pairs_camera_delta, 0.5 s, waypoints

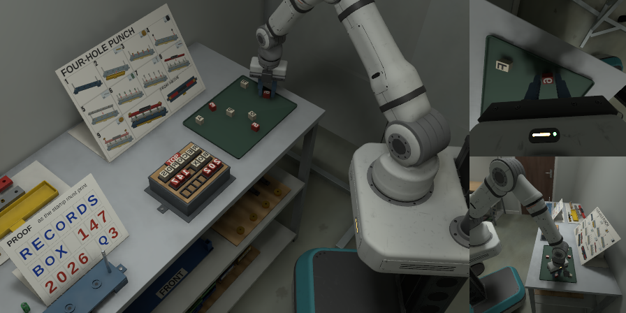R 104 -208 1727, -1 65 76, 98 14 -11, 30. Base. Camera 1948, 1 -66 -75

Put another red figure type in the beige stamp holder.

position x=+0 y=+0 z=+0 rotation rx=+0.0 ry=+0.3 rz=+0.4 grip=-30 | base forward=+0 left=+0 turn_left=+0.0
